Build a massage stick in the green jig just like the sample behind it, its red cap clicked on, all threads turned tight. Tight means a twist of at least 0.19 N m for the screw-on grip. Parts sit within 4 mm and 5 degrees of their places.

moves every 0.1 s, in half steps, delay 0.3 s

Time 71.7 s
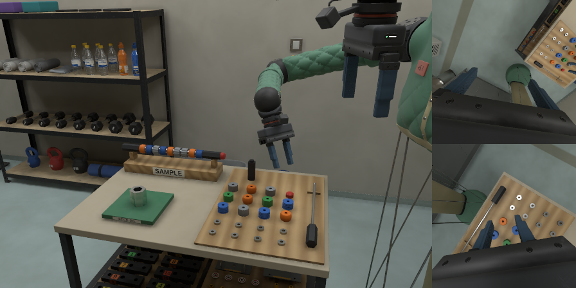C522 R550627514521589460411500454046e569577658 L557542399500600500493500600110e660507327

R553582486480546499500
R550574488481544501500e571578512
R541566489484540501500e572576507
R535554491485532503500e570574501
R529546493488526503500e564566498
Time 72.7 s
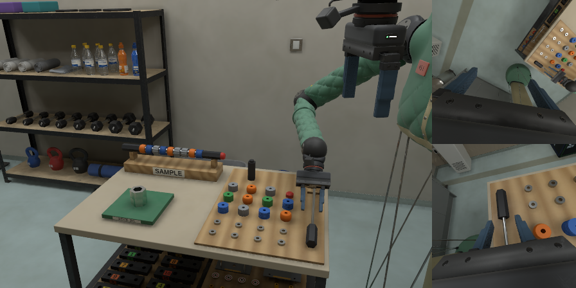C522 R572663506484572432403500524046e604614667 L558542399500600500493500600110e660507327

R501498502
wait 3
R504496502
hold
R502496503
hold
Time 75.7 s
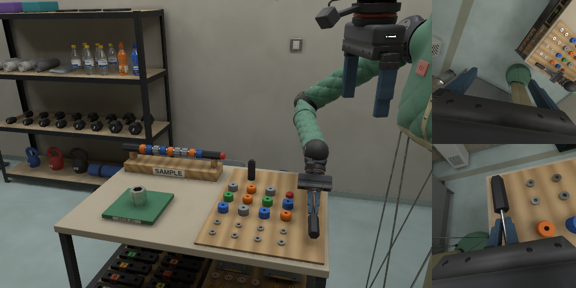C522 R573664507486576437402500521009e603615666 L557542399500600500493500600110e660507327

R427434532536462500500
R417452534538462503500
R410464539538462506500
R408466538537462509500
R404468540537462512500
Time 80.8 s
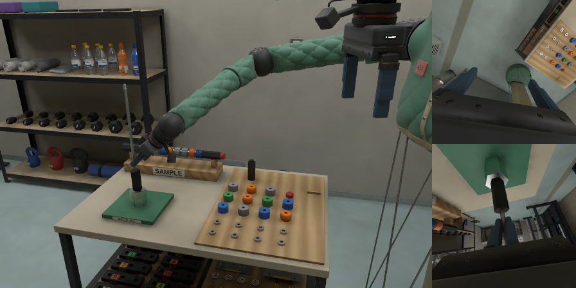C522 R419635546432570519473500404009e544557621 L557543399500600500493500600110e660507327

R501538502
R501536502
R504528502
R504518502
R502510503500500500531
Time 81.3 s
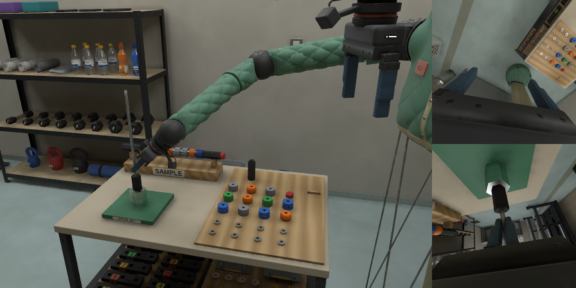C522 R419642546431570519473500404009e544561619 L557542399500600500493500600110e660507327

R501504502
hold
hold
hold
hold
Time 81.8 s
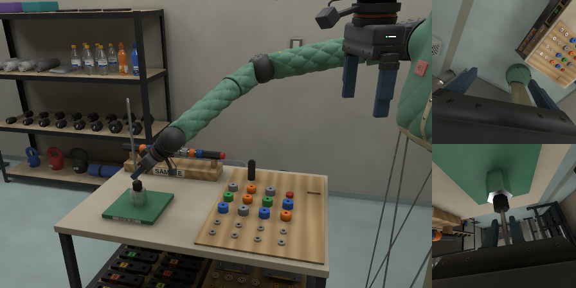C522 R419647546431570519473500404034e544564618 L557542399500600500493500600110e660507327

hold
hold
hold
hold
hold
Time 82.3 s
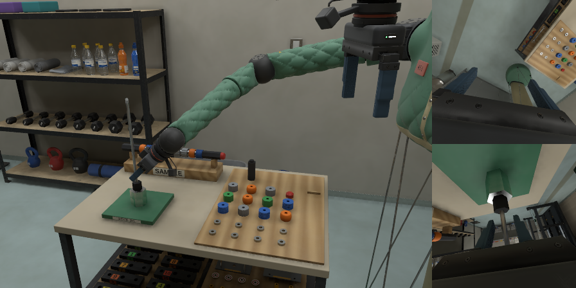C522 R419647546431570519473500404040e544564618 L557542399500600500493500600110e660507327

R516496499
R533494495
R559492487499502498500
R581492481498506494519
R595500484494518484500
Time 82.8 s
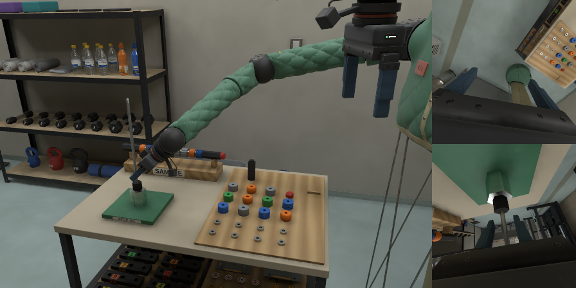C522 R420647546431570519473500404040e544564618 L557542399500600500493500600110e660507327

R602510487492528477500
R608518485487536470500
R608522488482540466500
R609522487479542466500
R611520486478544467500
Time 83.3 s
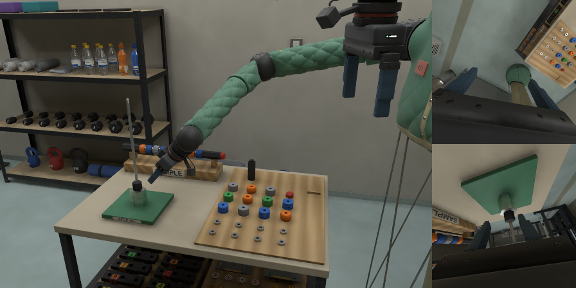C522 R441648541441577524462499408059e546563624 L558542399500600500493500600110e660507327

R611520486474544469500
R613518482473544470500
R612518480470542474500
R611518478469542475500
R609518480466542477500
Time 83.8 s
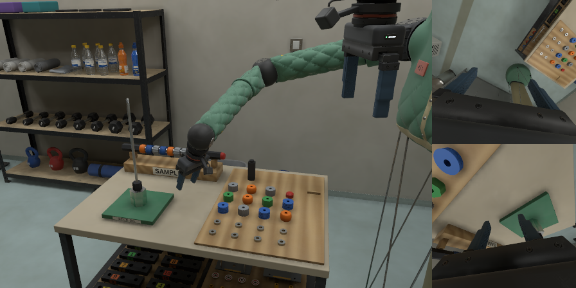C522 R469653537475594523430499428059e550570629 L557542399500600500493500600110e660507327

R605518477465542480500
R604516476463542484500
R606516475461544485500
R603514477462544490500
R600514476461542492500
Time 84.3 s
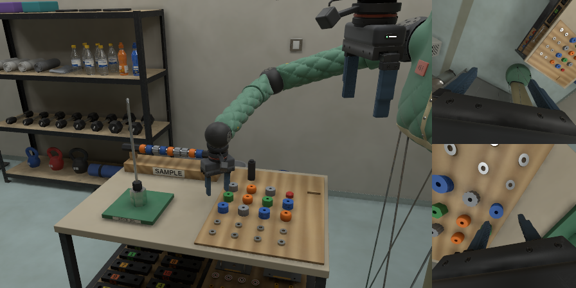C522 R497658531499600500409499459059e560582640 L557542399500600500493500600110e660507327

R600514476461542495500
R600514476460542498500
R595512477461542502500
R594512478460542505500
R583510480464536507500e585552537
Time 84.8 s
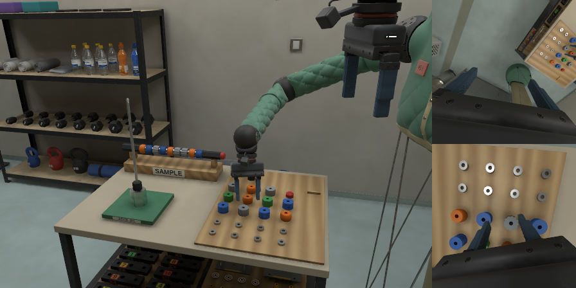C522 R524663524500594466400499498059e578596656 L558542399500600500493500600110e660507327

R571508484470532508500
R559506487476526507500
R545502491480520506500
R530502494487514506500
R519502497493508504500
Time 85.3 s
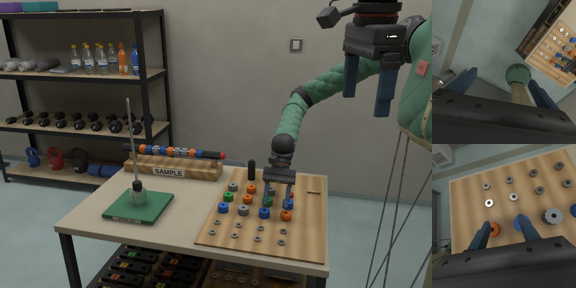C522 R546666518479578441405500532059e601610668 L558542399500600500493500600110e660507327

R509498499497504502500
hold
hold
R502498503
hold
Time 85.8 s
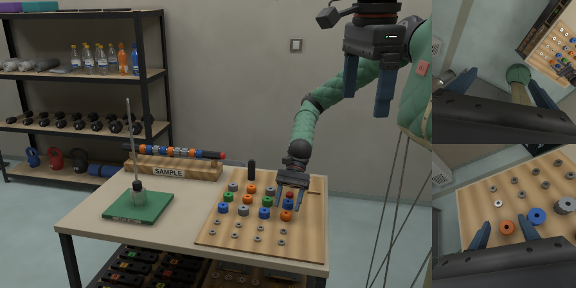C522 R553667516469571437410500543059e613618670 L557542399500600500493500600110e660507327

hold
R501508502
R501520502
R503532501
R501536502e499508491
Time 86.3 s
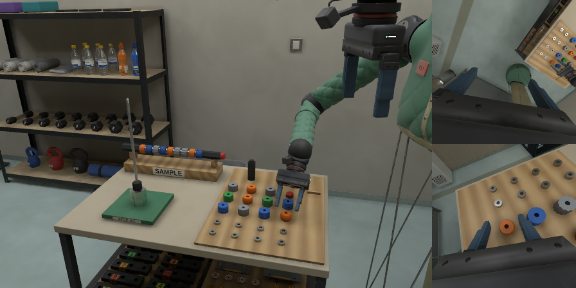C522 R553667517469571437410500543059e613618670 L557542399500600500493500600110e660507327

R501530502
R501518502
R504508502
hold
R501498502
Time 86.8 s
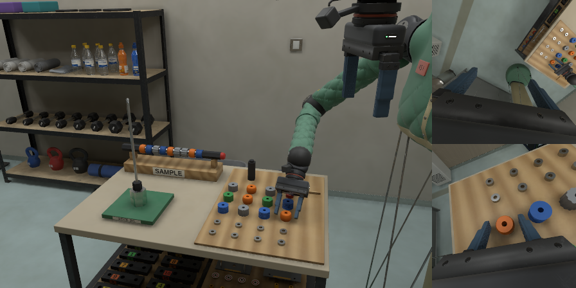C522 R553675517469571437410500543059e614620669 L557542399500600500493500600110e660507327

R501498502500500500468
hold
hold
hold
hold
hold
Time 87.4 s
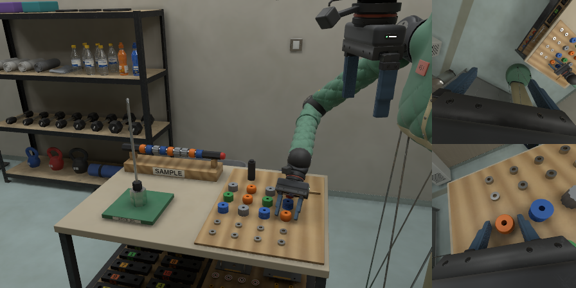C522 R553676517469571437410500543045e615620668 L557542399500600500493500600110e660507327

R501496502
R501486502
R501470502
R495446503
R484428508
R462420516e462458511
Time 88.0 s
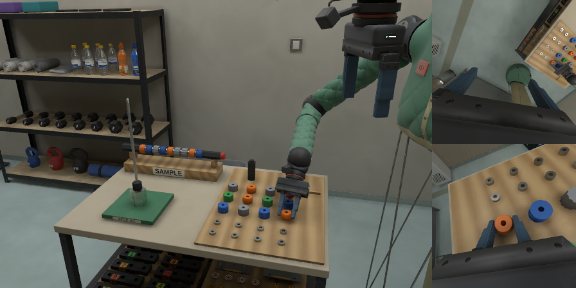C522 R553674517469571437410500543037e615620669 L557542399500600500493500600110e660507327

R444428524500502500500e457452512
R425428529498504501500e456450510
R420434532
R420436532500504500500
R417436531500504500500
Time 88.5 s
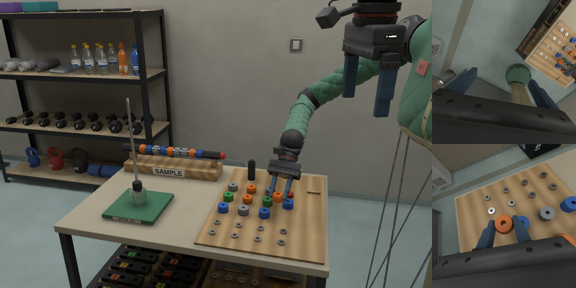C522 R544656520469571437410500544037e608612671 L557542399500600500493500600110e660507327

R417436531500504500500
R419436533500504500500e461458500
R419436533500504500500e463460498
R417436534e463462496
R419436533500504500500e466468492
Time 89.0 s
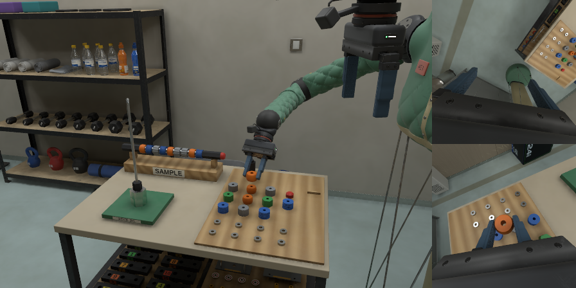C522 R522640528467571438412500547037e600600674 L557542399500600500493500600110e660507327

R419436533e466470489
R419436533499504503500e467474486
R420436532499504503500e466474485
R420436532500504500500e463474481
R419436533500504500500
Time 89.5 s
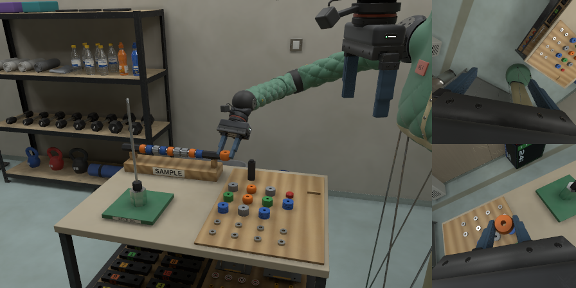C522 R499624537465571439413500550037e591590674 L557542399500600500493500600110e660507327

R417438531500504500500
R417436531500504500500
R420436532501504502500
R420436535501504502500
R419434533498504501500
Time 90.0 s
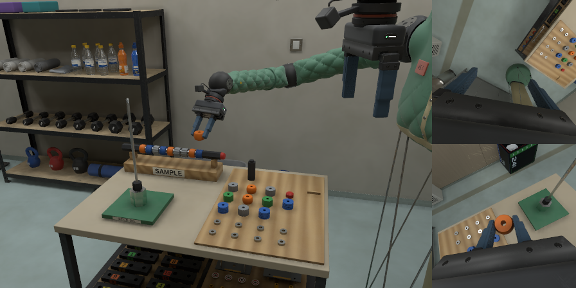C522 R477608544463571440415500553037e583582671 L557542399500600500493500600110e660507327

R419434533500504500500
R419436533501504502500
R416434533501504502500
R419438533500504500500
R421436529500504500500
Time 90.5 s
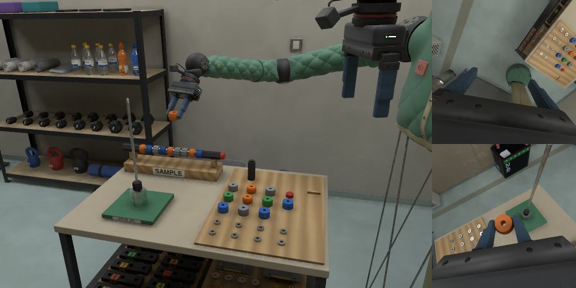C522 R455591553461571441417500555037e574576665 L557542399500600500493500600110e660507327

R427440517498504501500
R435446500499504503500
R448456484
R463466474
R480478477
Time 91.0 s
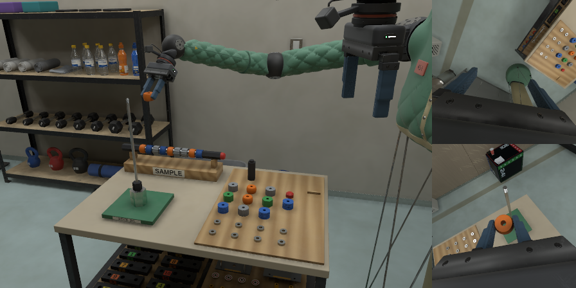C522 R434576559460571442418501557037e563567655 L557542399500600500493500600110e660507327

R490486485
hold
hold
R502496503
hold
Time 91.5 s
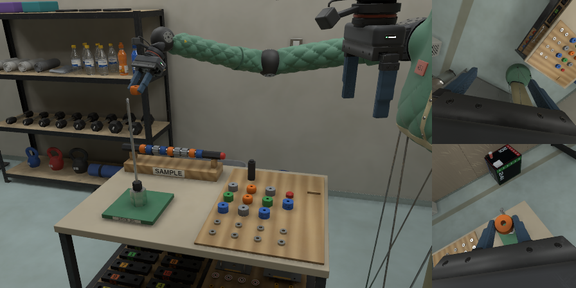C522 R426570553459571443419500558037e556563646 L557543399500600500493500600110e660507327

hold
hold
hold
hold
hold
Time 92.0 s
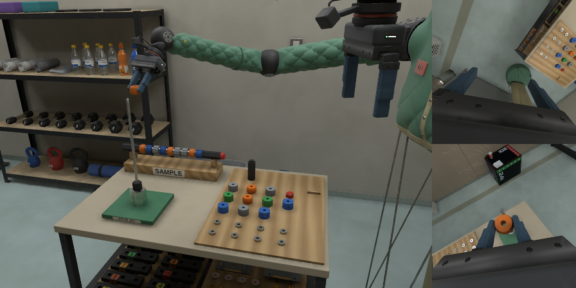C522 R426570553459571443419500558037e556563645 L557542399500600500493500600110e660507327

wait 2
R498496494
R493498486
R485498474
R480498467
R482498469
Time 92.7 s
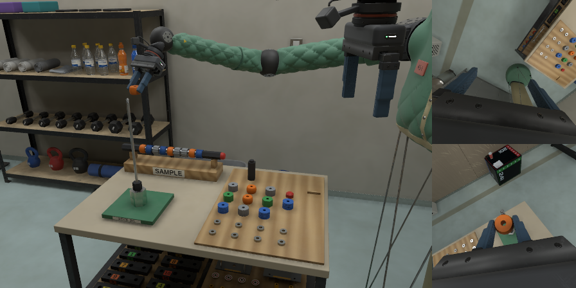C522 R425570552459571443419500558037e556563645 L557542399500600500493500600110e660507327

R486500476
R493506490
R501510497
R503510501
R504510502
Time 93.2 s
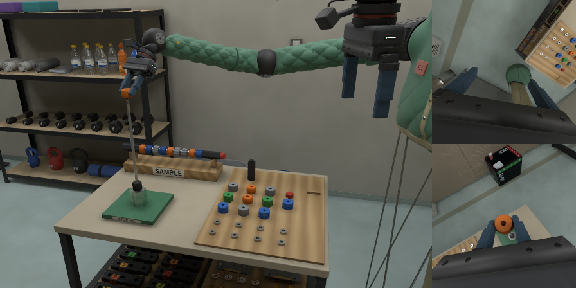C522 R420571544459571443419500558037e551562637 L557543399500600500493500600110e660507327

R503512501
R501512502
hold
hold
R501502502
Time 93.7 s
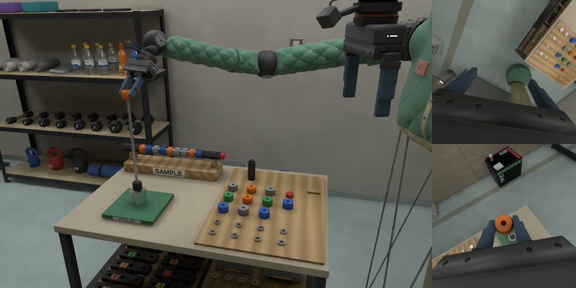C522 R420572544458570442419499558037e551563636 L558542399500600500493500600110e660507327

R504492502
R509488511
R519484521
R528486534
R533490543
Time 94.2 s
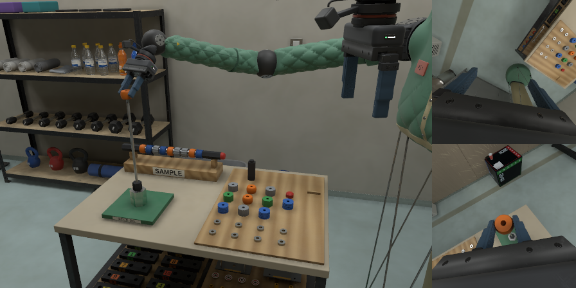C522 R420571544459571443419500558037e551562636 L557543399500600500493500600110e660507327

R526494535
R517498525
R507498510
hold
R503496501
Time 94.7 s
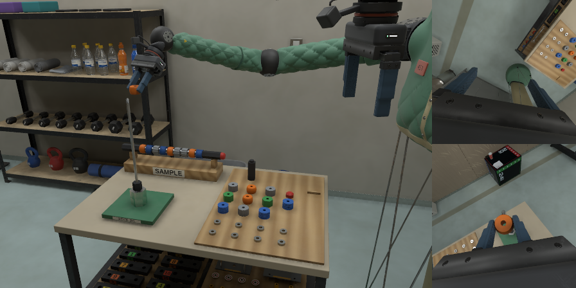C522 R426570552458571443419499558037e556562645 L558542399500600500493500600110e661507327

hold
hold
hold
R503496505
R503496505
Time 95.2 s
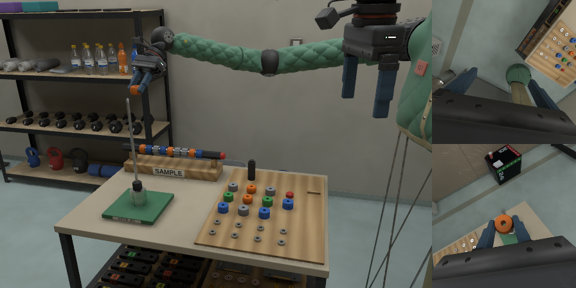C522 R426570553459571443419500558037e556563646 L557543399500600500493500600110e660507327

hold
hold
hold
hold
hold
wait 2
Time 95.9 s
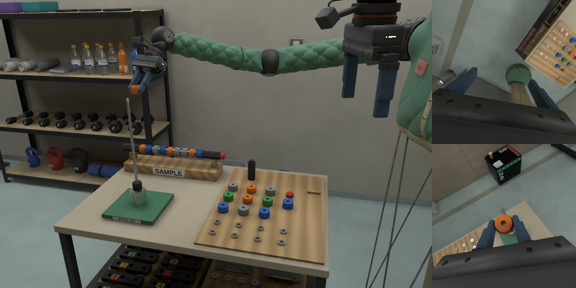C522 R426570553459571443419500558037e556563646 L557542399500600500493500600110e660507327

hold
R497496495
R491498487
R483498475
R479500468
R479500468
R484502477
R492506488
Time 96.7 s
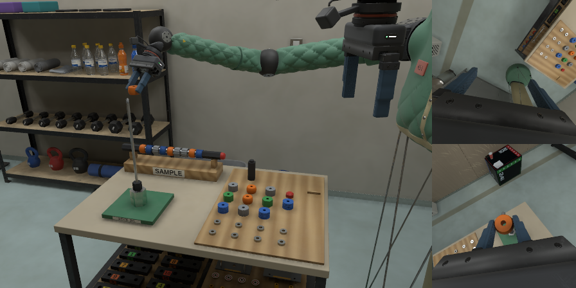C522 R424570550459571442419500558037e554562642 L557542399500600500493500600110e660507327

R499510498
R503510501
R504510502
hold
hold
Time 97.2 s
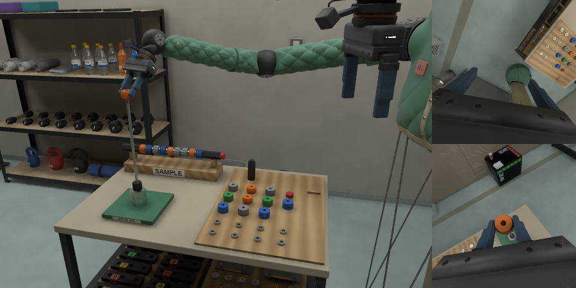C522 R420572544459571443419500558037e551562637 L557543399500600500493500600110e660507327

hold
hold
R502500503
R503492505
R509486511
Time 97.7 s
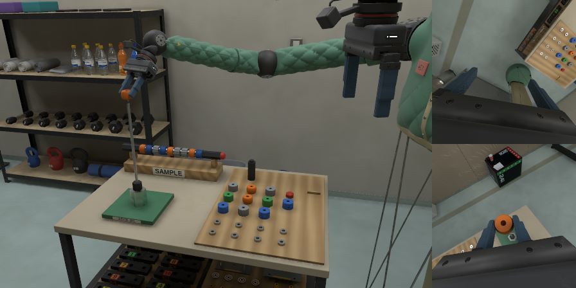C522 R420572544458570442419499558037e551563636 L558542399500600500493500600110e660507327

R518484519
R528486534
R532492541
R526494535
R518496524
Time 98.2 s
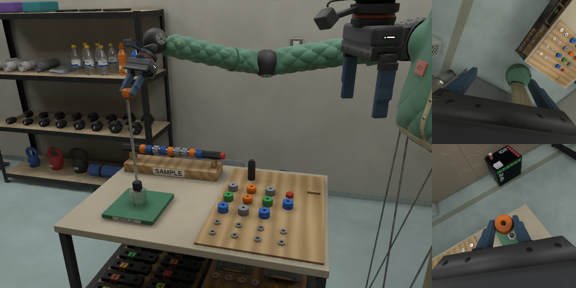C522 R421570546459571443419499558037e552562639 L557543399500600500493500600110e660507327

hold
R502498503
hold
hold
hold
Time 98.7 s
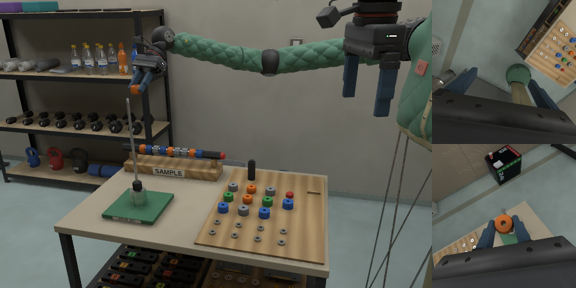C522 R426570553459571443419500558037e556562646 L558542399500600500493500600110e660507327

hold
hold
hold
hold
R497498495
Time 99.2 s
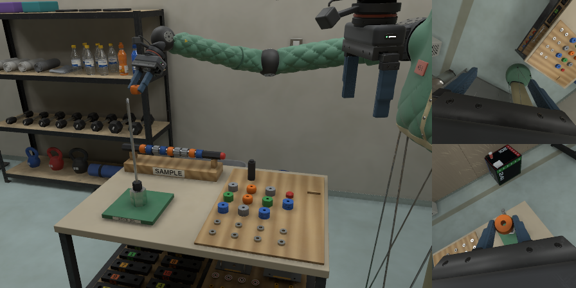C522 R426570553459571443419500558037e556562646 L557542399500600500493500600110e660507327

R491498487
R484498477
R478498471
R479500473
R485502478
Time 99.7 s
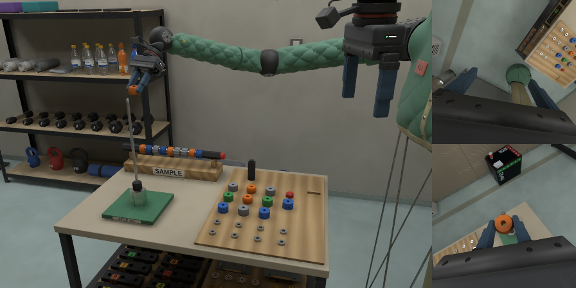C522 R425570551459571443419500558037e555562644 L557542399500600500493500600110e660507327

R493506490
R499510498
R502512503
R504510502
hold
